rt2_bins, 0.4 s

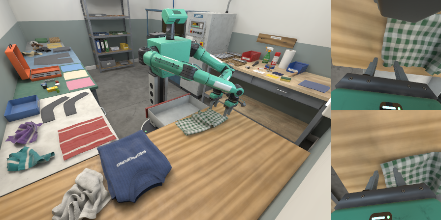R 663 127 870, -4 -8 -100, 0 -100 8, 43. L 532 122 871, 3 -7 -100, 0 -100 7, 48. Base. Camera 1139 -820 1555, -66 48 -58, 58 82 3

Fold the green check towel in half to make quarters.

0 127 128 108 128 128 128 155 127 126 109 128 128 126 144 128 128 128
